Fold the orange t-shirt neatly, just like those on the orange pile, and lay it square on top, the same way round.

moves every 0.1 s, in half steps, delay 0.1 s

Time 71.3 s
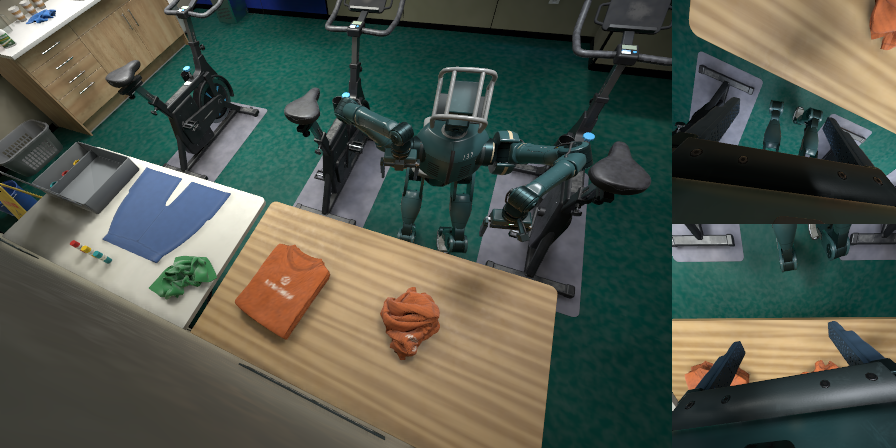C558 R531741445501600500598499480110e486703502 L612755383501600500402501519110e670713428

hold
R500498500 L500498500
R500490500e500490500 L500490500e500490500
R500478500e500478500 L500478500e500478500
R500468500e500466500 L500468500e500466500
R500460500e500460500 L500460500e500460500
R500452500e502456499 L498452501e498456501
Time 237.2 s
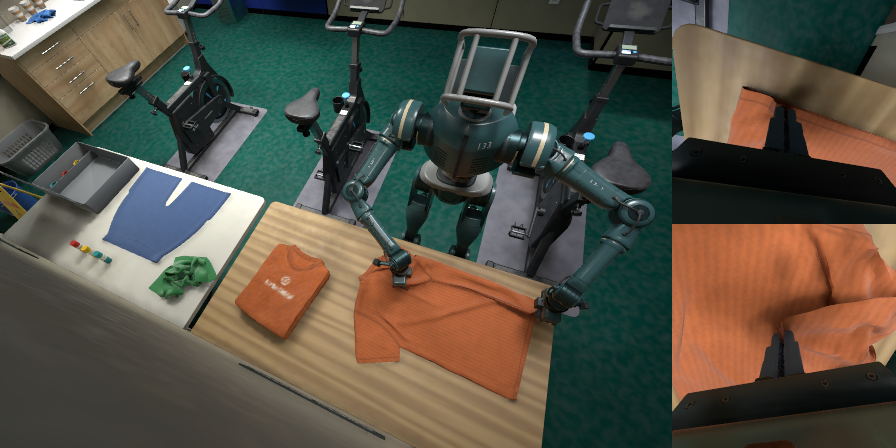C558 R526807362500600500509500600004e489738428 L647811328499600500464499407003e694722376

R492520482500498500500 L497506493
R494514487 L498504496
hold
R497502499 L500500500
hold
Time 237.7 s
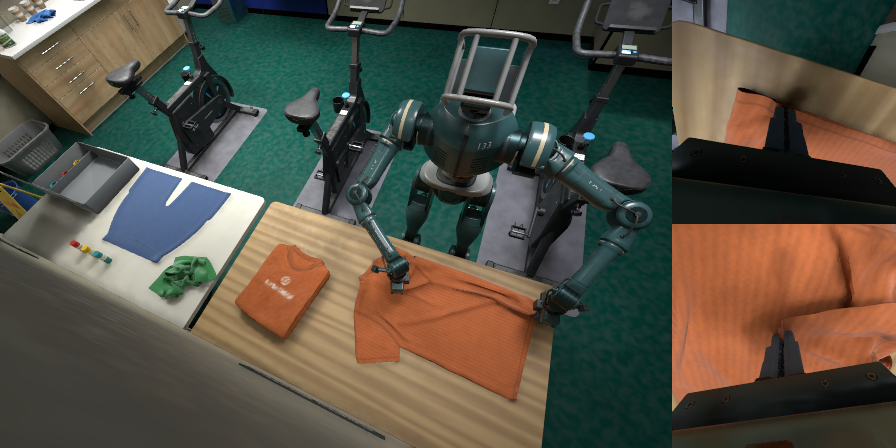C558 R524811359500600501508499600004e492740426 L647813327499600500464499407003e692722375

hold
hold
R498500496500498500500 L498500496
R495500494 L497500495
R491500491 L497500493502500499500
R486500489 L498502490
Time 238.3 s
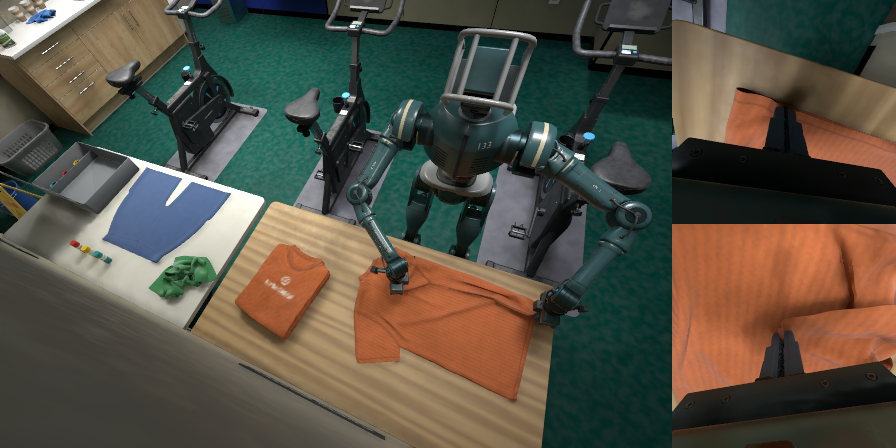C558 R523811358500600500507500600004e493740425 L646813326499600500464500407003e692723375

R485500487 L496504486
R485502487 L496504486499500498500
R488506488 L497506488
R489508490 L498506490e490498492
R492514493 L498508492
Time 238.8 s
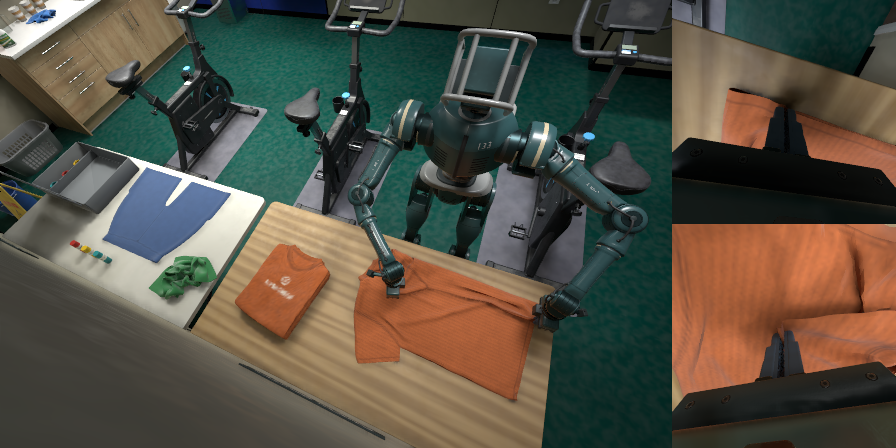C558 R520812355500600500507500600004e494739424 L645814323500600500464500407003e689724373

R493516494 L498508492
R496514495 L498508496
R498510496 L499506498
hold
hold
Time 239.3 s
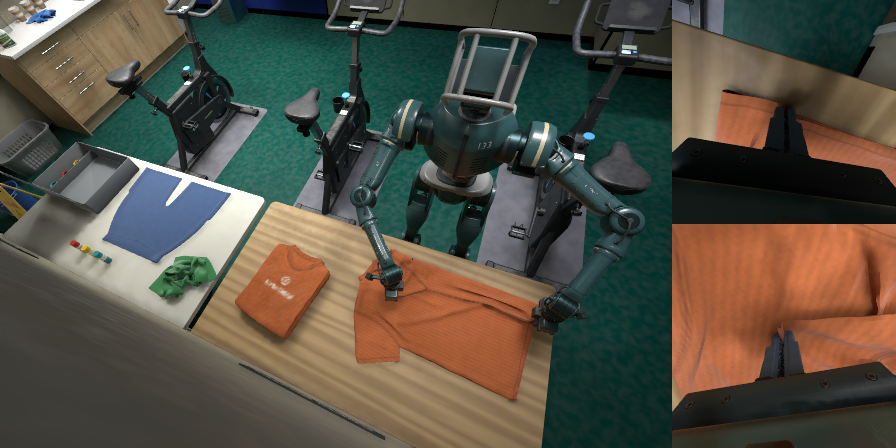C558 R518815353500600500507500600004e496741423 L645816321500600500464500407003e687724372

R498500501
hold
hold
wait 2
R501494502 L501494502
R503484507 L502490504
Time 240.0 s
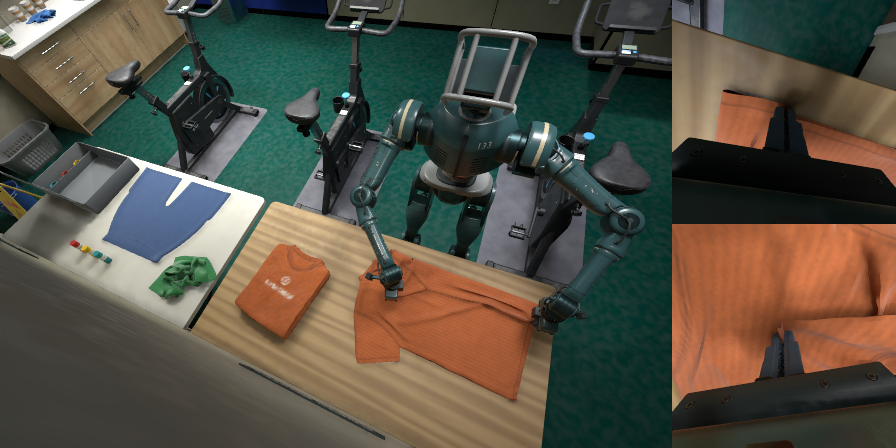C558 R518815353500600500507500600004e496741423 L645815322500600500464500407003e687724372

R505476511 L503484505
R507474515 L504482509
R508474516 L505482511
R508474516 L505484511
R507480515 L502486510
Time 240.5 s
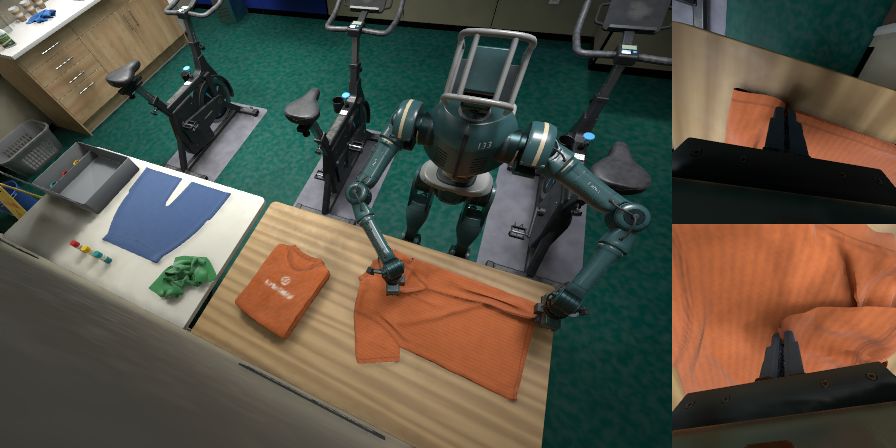C558 R520809357500600500507500600004e492739425 L646811324500600500464500407003e690722373

R506486513 L503490507
R502492510 L503494507
R503496505 L503498507
R502502504 L503502505
R501510502 L502506504
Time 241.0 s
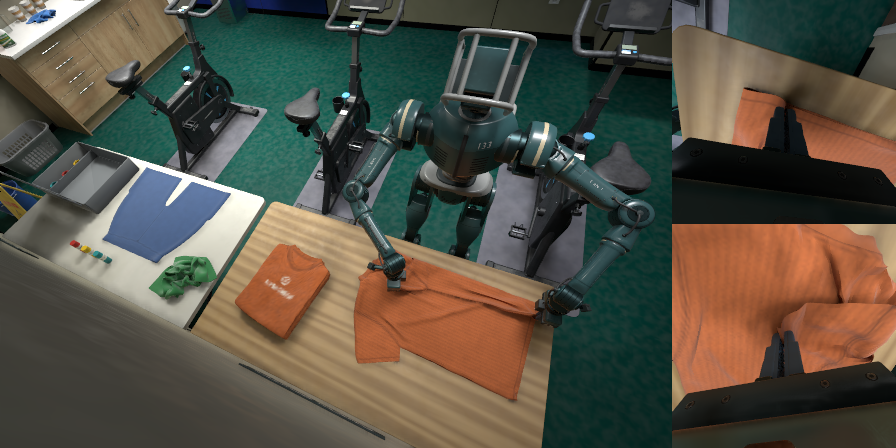C558 R521806359500600500507500600004e489738427 L647809326500600500464500407003e692721375

R500520500497498499500 L502512504
R500526500 L501518502
R499526498500500500500 L500518500
R499524494 L499516498
R498520490 L498514496
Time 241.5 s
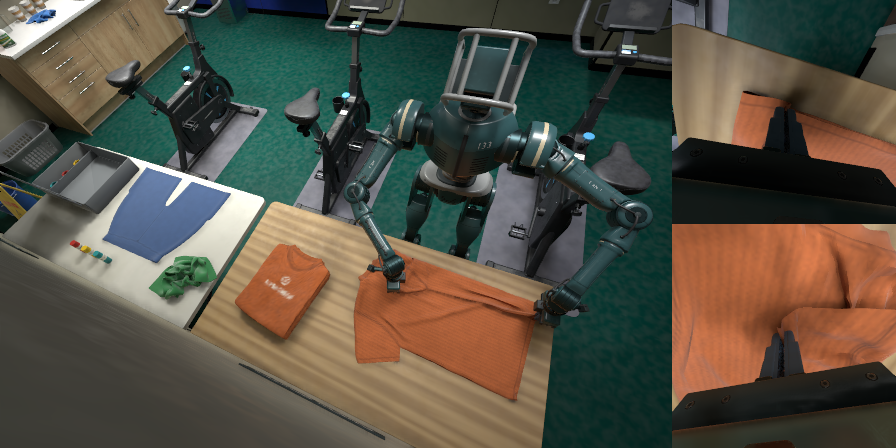C558 R521811359500600500507500600004e490740428 L647813326500600500464500407003e692722375

R494516492 L497512495
R497512493 L497508495
R497510495 L498506496
R498504496
hold
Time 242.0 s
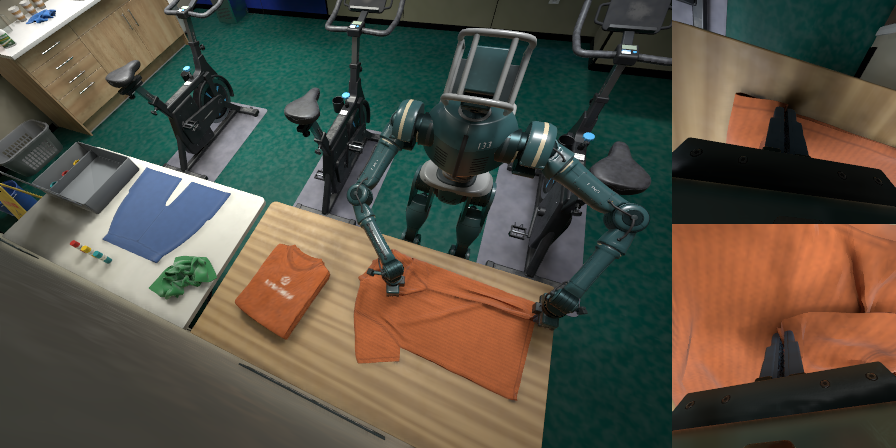C558 R520815357500600500507500600004e493742426 L647815325500600500464500407003e690723374

hold
R500500500
R499500498 L499500498
R497498495 L497498495
R496496491 L496496491
R496496491 L496496491
R498496490500500500511 L496496491501500502512
